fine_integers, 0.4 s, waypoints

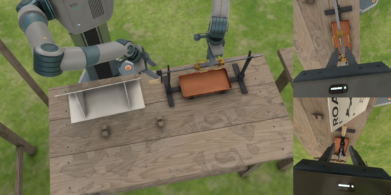R 483 170 251, 16 46 -87, -95 32 0, 61. L 570 437 254, 1 0 -100, -95 31 -1, 29. Base. Camera 1164 -158 1492, -41 16 -90, 46 88 -5
48343,16994,25150,-15724,21900,4120,6121,56957,43665,25410,-18442,25318,-38,2867,0,0,0

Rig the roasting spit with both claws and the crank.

47579,12619,32936,-13275,20752,6048,6975,58401,42976,33267,-16268,22462,-683,7090,1,0,-3
